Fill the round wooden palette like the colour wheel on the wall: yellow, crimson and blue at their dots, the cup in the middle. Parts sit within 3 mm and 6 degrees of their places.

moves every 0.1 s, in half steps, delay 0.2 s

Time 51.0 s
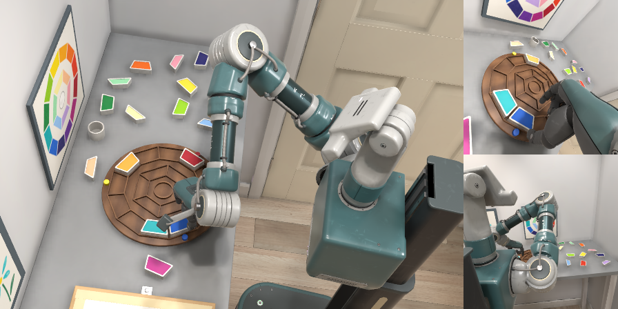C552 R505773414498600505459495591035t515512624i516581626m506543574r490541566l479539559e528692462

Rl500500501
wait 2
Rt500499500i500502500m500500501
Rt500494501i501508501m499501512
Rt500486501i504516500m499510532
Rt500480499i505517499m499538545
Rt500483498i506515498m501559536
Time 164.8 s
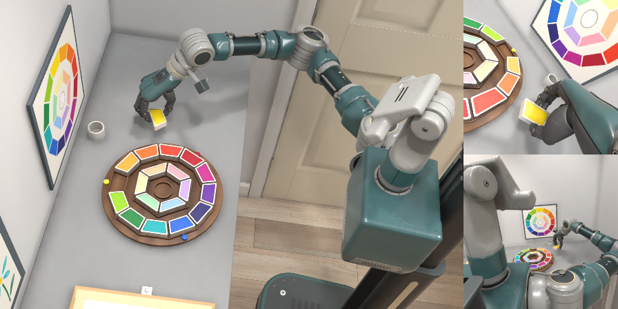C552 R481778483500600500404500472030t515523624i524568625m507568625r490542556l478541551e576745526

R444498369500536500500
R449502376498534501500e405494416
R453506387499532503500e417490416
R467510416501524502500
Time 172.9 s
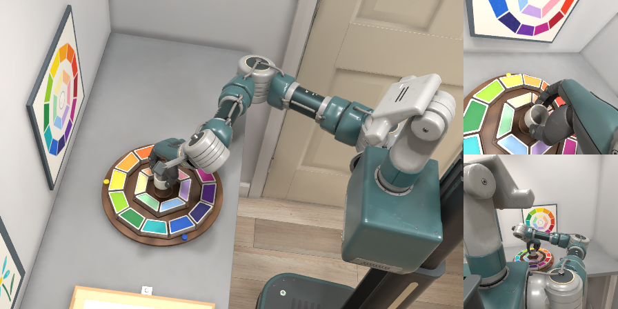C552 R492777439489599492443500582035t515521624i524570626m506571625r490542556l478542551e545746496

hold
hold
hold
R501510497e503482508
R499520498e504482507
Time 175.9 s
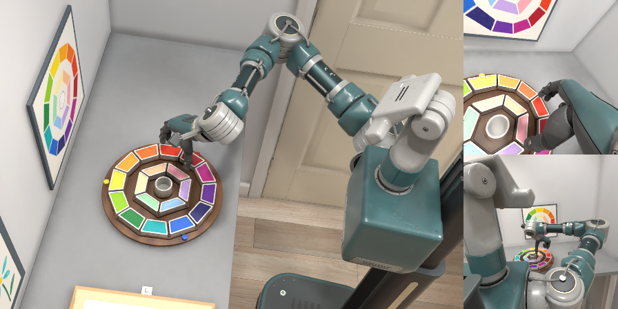C552 R500770461489599491443501582081t514499624i524594626m506594625r490540565l479539559e566723518

R530474569502500499500
R518484543
R508492516
hold
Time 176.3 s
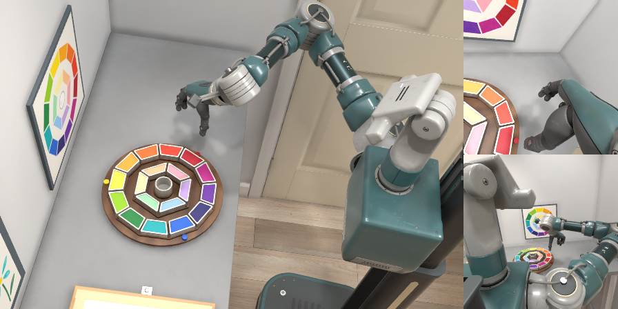C552 R507763479489599491443501582081t514499624i524594626m506594625r490540566l479539560e580724527

hold
hold
R502498499
hold
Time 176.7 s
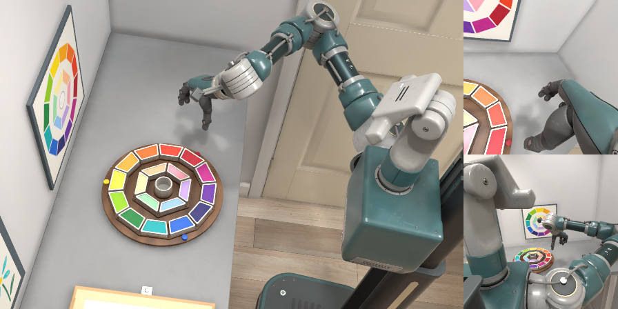C552 R508763480489599492443501582081t514499624i524594626m506594625r490540566l479539560e581724527

hold
hold
hold
hold
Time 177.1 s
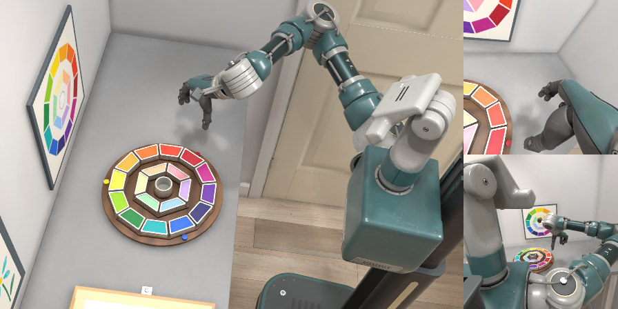C552 R508763481489599492443501582081t514499624i524594626m506594625r490540566l479539560e581724527

hold
hold
hold
hold
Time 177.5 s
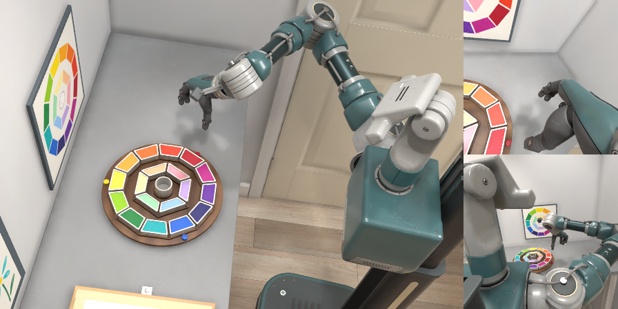C552 R508763481489599492443500582081t514499624i524594626m506594625r490540566l479539560e581724527

done
